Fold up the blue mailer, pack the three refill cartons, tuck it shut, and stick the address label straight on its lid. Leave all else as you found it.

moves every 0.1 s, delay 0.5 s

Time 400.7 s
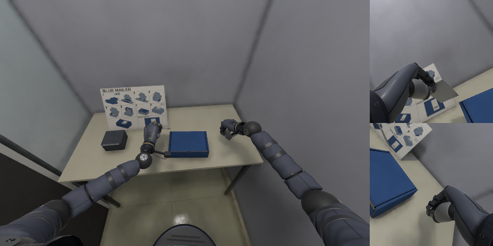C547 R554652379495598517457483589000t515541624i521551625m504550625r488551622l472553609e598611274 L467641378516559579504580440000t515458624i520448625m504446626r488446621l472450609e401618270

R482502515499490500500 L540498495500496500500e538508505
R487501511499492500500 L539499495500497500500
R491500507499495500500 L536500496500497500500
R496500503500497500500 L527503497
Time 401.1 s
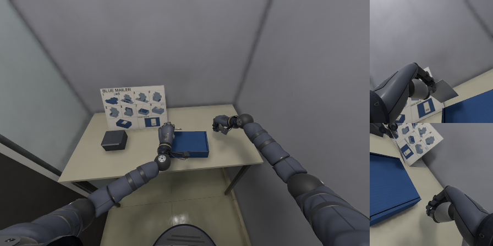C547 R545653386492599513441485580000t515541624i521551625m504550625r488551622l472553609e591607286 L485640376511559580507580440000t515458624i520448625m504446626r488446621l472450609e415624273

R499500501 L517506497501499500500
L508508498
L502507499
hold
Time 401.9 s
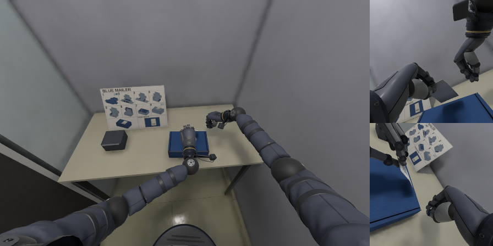C547 R537654393490599510430486570000t515541624i521551625m504550625r488551622l472553609e580602297 L508642373505558581512580441000t515458624i520448625m504446626r488446621l472450609e441628275

L502501500500499502500
L503502499500498503500
L504505499500498504500
L504507499500498504500
L502508497
L500508495
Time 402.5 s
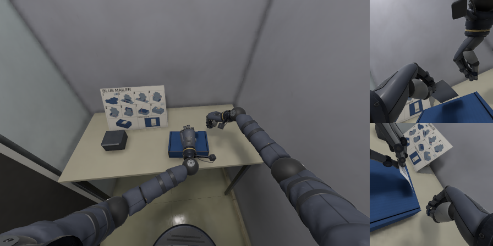C547 R538654393490599510430486570000t515541624i521551625m504550625r488551622l472553609e581602297 L508642373505558581512580441000t515458624i520448625m504446626r488446621l472450609e441628275

L499510493
Ri500498499 L500509491
L501509490
L500510491
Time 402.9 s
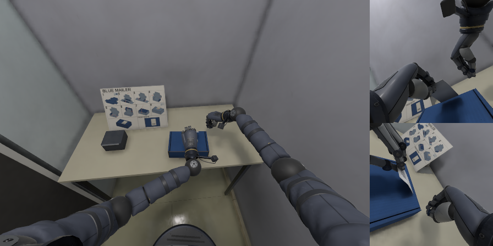C547 R538654393490599510430486570000t515541624i521551625m504550625r488551622l472553609e581602297 L510645373500559581509581442000t515458624i520448625m504446626r488446621l472450609e444628276

L500512492
L500512492
L500512493
L500512494
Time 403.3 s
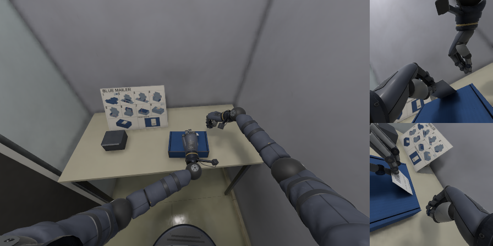C547 R538654393490599510430486570000t515541624i521551625m504550625r488551622l472553609e581602297 L510648370499558581509581442000t515458624i520448625m504446626r488446621l472450609e444629274

L500512495
L500512495
Ri500497499 L500511496
L500508498t502490496i501508497
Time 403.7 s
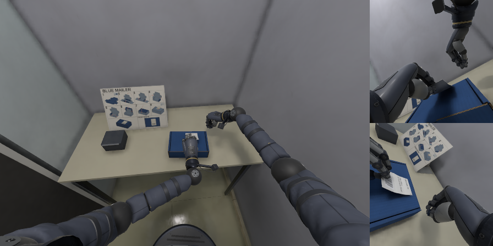C547 R538654393490599510430486570000t515541624i521551625m504550625r488551622l472553609e581602297 L510653366499558581509581442000t515458624i520448625m504446626r488446621l472450609e444630271

Ri499497499 L500504499
hold
hold
hold
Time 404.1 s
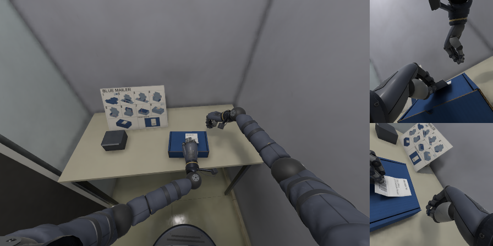C547 R538654393490599510430486570000t515541624i521551625m504550625r488551622l472553609e581602297 L510659364499558581509581442000t515458624i520448625m504446626r488446621l472450609e445630270

hold
L500499499
hold
hold
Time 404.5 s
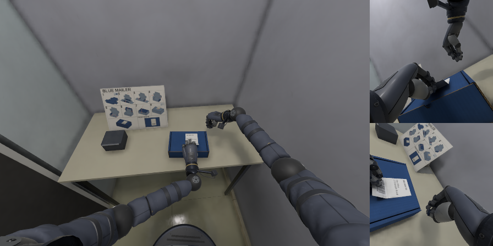C547 R538654393490599510430486570000t515541624i521551625m504550625r488551622l472553609e581602297 L510661363499558581509581442000t515458623i522448625m504446626r488446621l472450609e446630270

Ri500497499
hold
R499500499
R494501498
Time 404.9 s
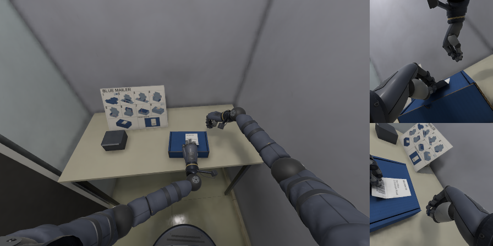C547 R538654393490599510430486570000t515541624i521551625m504550625r488551622l472553609e581602297 L510661363499558581509581442000t515458623i522448625m504446626r488446621l472450609e446630270

R489502496
R482504493500499500500
R477505491
R474505491500499500500
R474505491
R474505491500499500500
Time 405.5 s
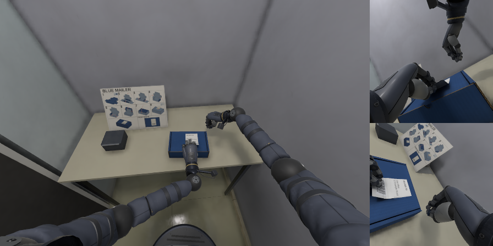C547 R537654392490599510430486570000t515541624i521551625m504550625r488551622l472553609e580602297 L510661363499558581509581442000t516458623i522448625m504446626r488446621l472450609e445630270

R475505491500499500500
R475505490500499500500
R476506491500499500500
R482507494500499500500
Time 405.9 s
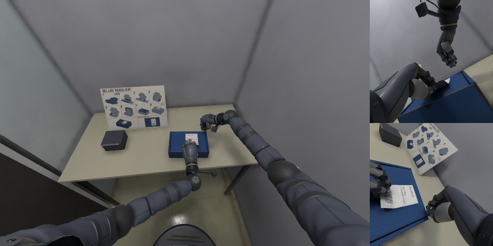C547 R527656389490599510429486569000t515541624i521551625m504550625r488551622l472553609e578605295 L510661363499558581509581442000t516458623i522448625m504446626r488446621l472450609e445630270

R489508496
R495510498
R499511499
R500509499
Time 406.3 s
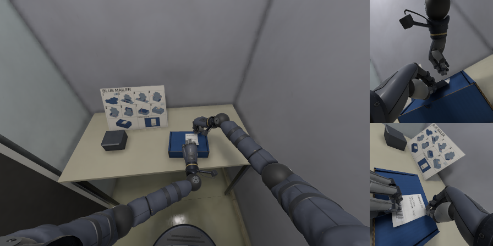C547 R516658385490599509428486568000t515541624i521551625m504550625r488551622l472553609e574608294 L510661363499558581509581442000t516458623i522448625m504446626r488446621l472450609e445630270

R500507499
R500508500t501507497i500495498m500498499
Rt502512495i499492497m501497498
hold
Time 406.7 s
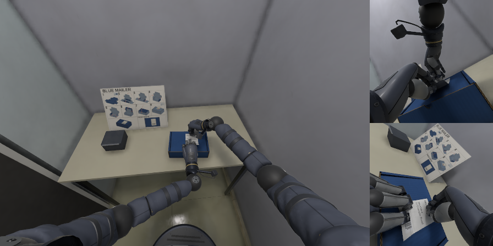C547 R511662383490599509427486567000t515541624i521551625m504550625r488551622l472553609e570609294 L510661363499558581509581442000t516458623i522448625m504446626r488446621l472450609e445630270

Ri499493497
Lt501493498i499506498m500502499
R501506499 L500499500t500498499i500502499m500501499
L500498499t500501500i500499500m500499500r500499500l500499500
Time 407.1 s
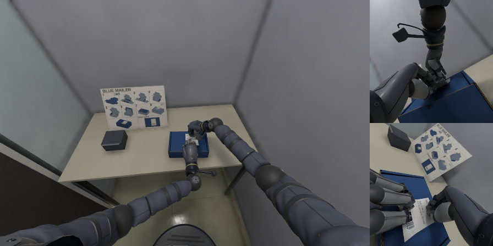C547 R510664384490599510427486567000t515542623i521551625m504550625r488551622l472553609e569609295 L510661363499558581509581442000t516458623i522448625m504446626r488446621l472450609e445630270

Ri499492497 L500497499t500502500i500498500m500498500r500497500l500497500
L499497500t500503500i500496500m500496500r500496500l500496500
Rt502511497 L499497499t500504500i500495500m500495500r500495500l500495500
Ri499491497 L499496499t500510500i500490500m500491500r500492501l500486500
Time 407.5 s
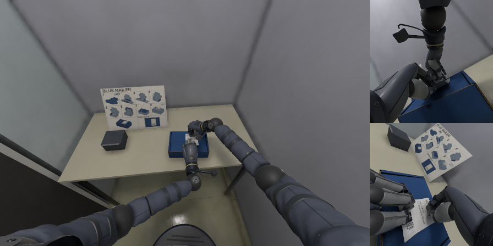C547 R510664384490599510427486567000t515544622i521551625m505549624r488551622l472553609e569609294 L510661363499558581509581442000t516458624i522448625m504446626r488446621l472450609e445630270

L500496498t499511500m500493500
Rm500497499 L500497497t499510500i499494501
L500498495t499507499
L500498493i499499500r499499500
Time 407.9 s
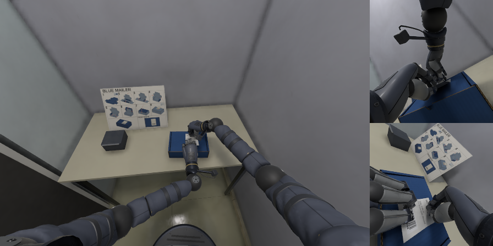C547 R510664383490599510427486567000t515544622i521551625m505549624r488551622l472553609e569609294 L510659363499558581509581442002t516461624i522446625m504444626r488443621l472447609e445630270

L501498489t499502499e494501496
L501498486t499500500
L501497484t499499500
L501495482t499498500
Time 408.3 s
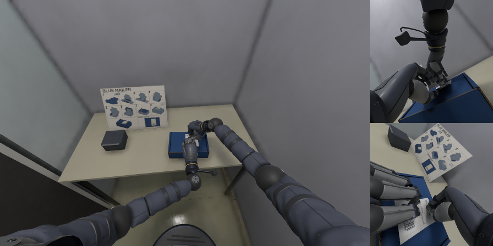C547 R510664383490599510427486567000t515544623i521552626m504550625r488551622l472553609e569609294 L510658363499558581509581442022t515473625i522436625m504435626r488436622l472434609e444630269

Rt501510496 L498492481499501501500t500497500
L492491482498502501500t500497500
L480492490496504501500
L469493497493506502500t500498500
